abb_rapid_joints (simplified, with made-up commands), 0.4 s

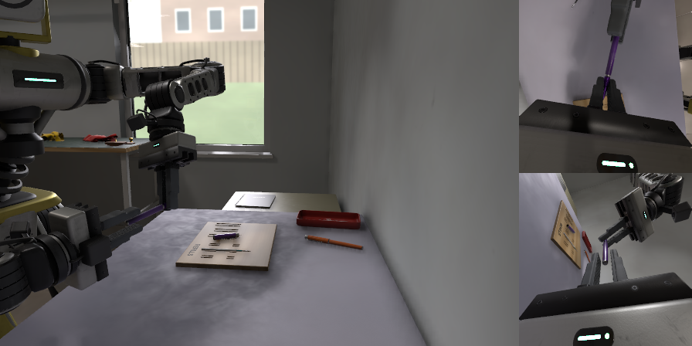R joints -1 12 7 101 -74 81 -169, 393 -109 140, 22 97 10, 0 -10 99, 19. L joints 94 25 -101 111 -102 59 -17, 411 -25 150, 20 -35 -92, -93 23 -29, 9. Torso joints 363. Base. Camera 780 -617 334, -31 93 -19, 95 31 0
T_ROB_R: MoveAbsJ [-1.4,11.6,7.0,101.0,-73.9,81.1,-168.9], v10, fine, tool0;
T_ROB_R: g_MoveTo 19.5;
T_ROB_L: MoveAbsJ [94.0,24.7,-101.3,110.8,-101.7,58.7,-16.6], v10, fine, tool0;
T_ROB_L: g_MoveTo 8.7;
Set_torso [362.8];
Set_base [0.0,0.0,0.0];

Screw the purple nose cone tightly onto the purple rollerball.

T_ROB_R: MoveAbsJ [-1.4,11.6,6.9,101.0,-73.8,81.0,-168.9], v10, fine, tool0;
T_ROB_R: g_MoveTo 0.5;
T_ROB_L: g_MoveTo 0.5;
Set_base [-0.3,-0.1,0.0];
